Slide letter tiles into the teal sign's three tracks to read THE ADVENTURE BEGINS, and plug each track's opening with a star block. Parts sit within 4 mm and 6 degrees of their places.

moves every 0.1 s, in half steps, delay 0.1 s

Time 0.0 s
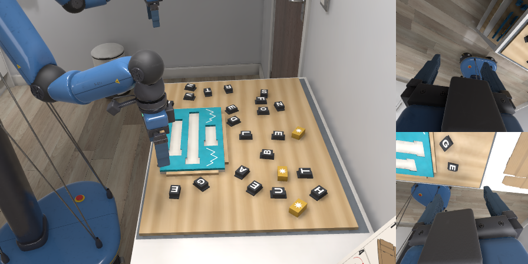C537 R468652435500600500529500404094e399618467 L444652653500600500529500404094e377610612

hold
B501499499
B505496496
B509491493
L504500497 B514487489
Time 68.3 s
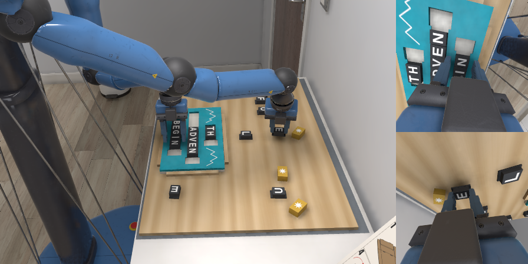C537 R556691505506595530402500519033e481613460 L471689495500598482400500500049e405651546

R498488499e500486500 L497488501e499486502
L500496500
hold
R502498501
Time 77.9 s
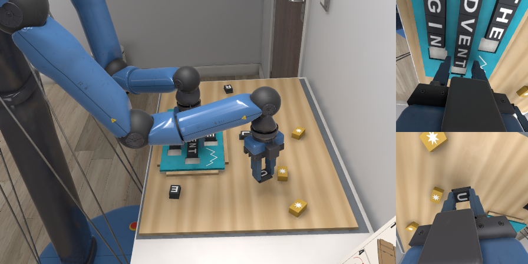C537 R534685447502600497416500446033e455636439 L486688487500600500600500496049e423646533

R442500534495414502500 L537496603502542501500
R443500533494412503500 L540500618500548500500
R443500533494412503500 L539500620500548500500
R443500533495412504500 L539500620501548498500
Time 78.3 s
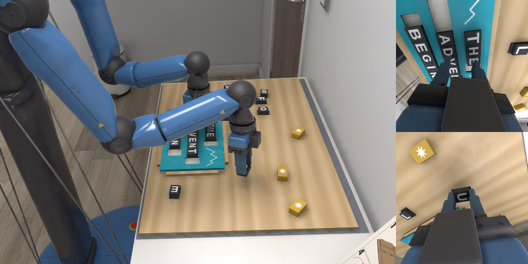C537 R521685454504600494468496406033e444641441 L494688509500600499594500465049e421647537

R443500533494414506500 L542500619501550498500
R443500533493414505500 L542500619503550499500
R444500531493414505500 L542500619503548499500
R444500531493412505500 L541500621503548499500
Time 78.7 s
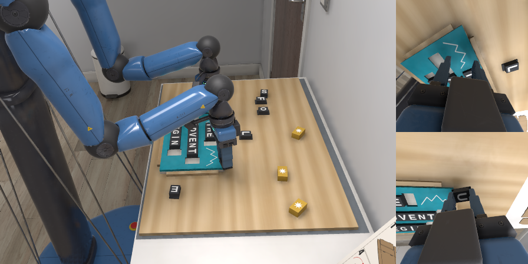C537 R509685461505600492533491406033e433644441 L503687535500600499574499433049e424646540

R443500533492412507500 L543498622503550499500
R443500533492414507500 L541500621503550499500
R445502534492414507500 L542500619502548501500
R446508532492416507500 L541498616502546501500
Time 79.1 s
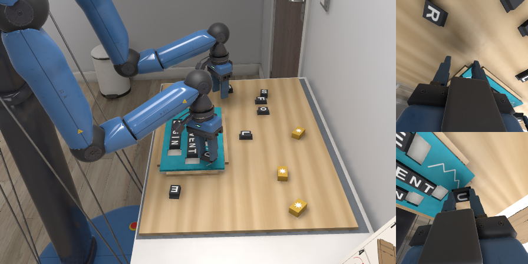C537 R496685468507599490584489447033e424646440 L511688562500600500545500411049e433645545

R450514529491422509500 L539498608501544498500
R463516521494442506500 L528504582501534498500
R477514513497464505500 L518508551503520499500
R488508505499484502500 L508506523503510499500
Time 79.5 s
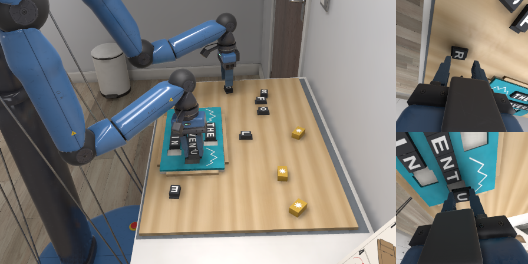C537 R487688474508599488600492495033e417647438 L518688582500600499518499402049e443641554

hold
hold
L501498498
hold
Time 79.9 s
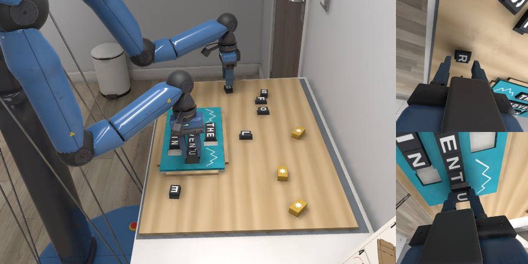C537 R486689474508599488600492500033e416647437 L519689583500600500516500401049e445640555

hold
R500512500 L501514498500494500500
R497524501 L502526496500490500500
R493518501 L502532496
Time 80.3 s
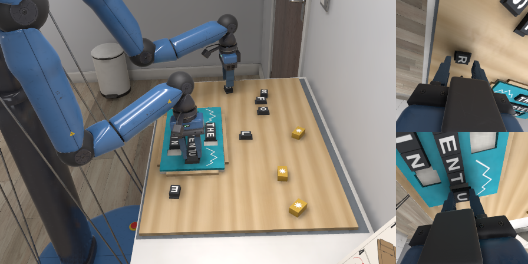C537 R486691474508599488600492499033e416647437 L519691583500600500518500402049e445640555

R490506501499500502500 L501528498500498500500
R493500508500500509500 L500518500
R499500513503500515500 L499508502500500500477
R500504509511500513500 L499504502
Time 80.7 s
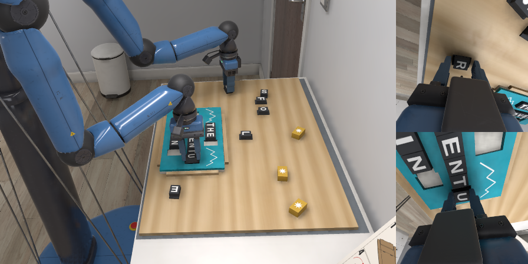C537 R485692475504599488600496500033e417647437 L519696583500600500520500402049e445640554

R503506504518500505500
R503510499516500500500
R502510501510500499500
R501508514504500500500 L500500500
